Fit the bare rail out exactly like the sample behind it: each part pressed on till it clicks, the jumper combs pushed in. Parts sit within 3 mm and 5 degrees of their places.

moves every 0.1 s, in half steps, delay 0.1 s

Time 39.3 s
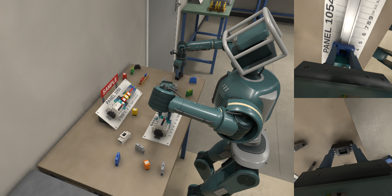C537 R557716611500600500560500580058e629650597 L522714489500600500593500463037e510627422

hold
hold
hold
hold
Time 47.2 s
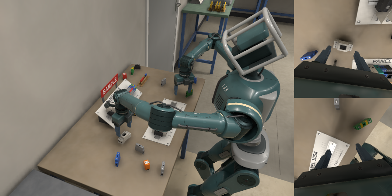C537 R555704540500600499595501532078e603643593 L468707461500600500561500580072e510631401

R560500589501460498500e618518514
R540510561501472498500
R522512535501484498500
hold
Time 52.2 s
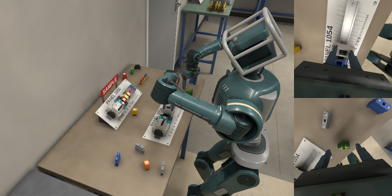C537 R566705557500600500583500556078e629647597 L529708505500600500592500462037e513628435

R503538499 L495522490498500499500
R503536499502502501500 L498522493
R503530499 L499518497
R500520500500500500500 L500514500
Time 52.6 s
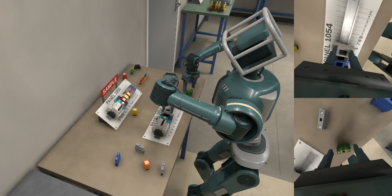C537 R566712557500600500583500555064e629649597 L528712503501600500592499462037e512630435

R500510500 L500512500
L500512500
L500512500
L500516500
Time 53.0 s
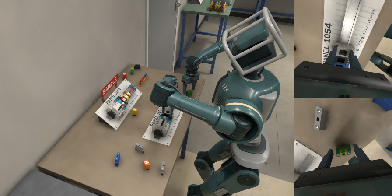C537 R567715557500600500583500555064e629649597 L528714503500600500592500462037e512631435

L500522500
L500526500
hold
hold
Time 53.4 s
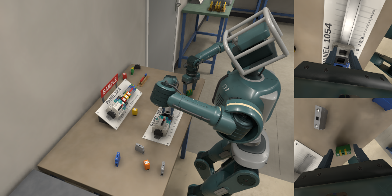C537 R567715557500600500583500555064e629649597 L528714503500600500593500462037e512631435

L500516500
L500508500
L500502500
L500496500
hold
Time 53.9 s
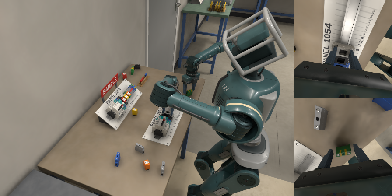C537 R567715557500600500583500555064e629649597 L528714503500600500593500462037e512631435

hold
L500500500500500500500
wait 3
R500500500500500500468 L500500500500500500540
hold
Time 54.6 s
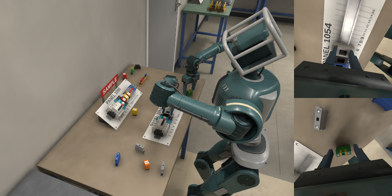C537 R567715557500600500583500555064e629649597 L528714503500600500593500462037e512631435

hold
hold
hold
hold
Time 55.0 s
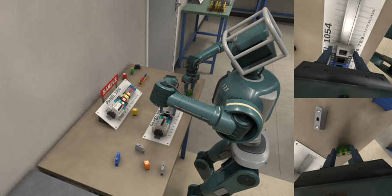C537 R567715557500600500583500555044e629649597 L528714503500600500593500462065e512631435

hold
hold
L500492500
L499468497498500499500
L490444486
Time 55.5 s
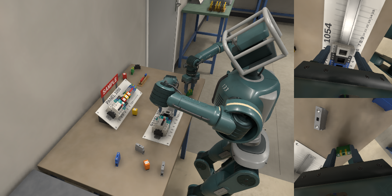C537 R567715557500600500583500555043e629649597 L528714503500600500593500462077e512631435

L475428462500504500500
R499492497 L459426437501508498500
R494468494500504500500 L445444415501510498500
R482446479500514500500 L435466401500512500500
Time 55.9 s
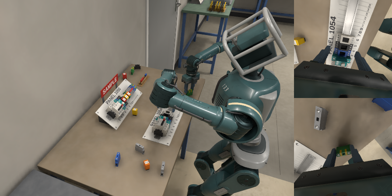C537 R567714557500600500583500555043e629649597 L523700495500600500591500459077e512624424

R457436447500532500500 L430486393498512499500e503500389
R434446415500548500500 L430494391498512499500
R420468397500560500500e357464473 L430500391498512499500
R414486389500566500500 L430504391500512500500
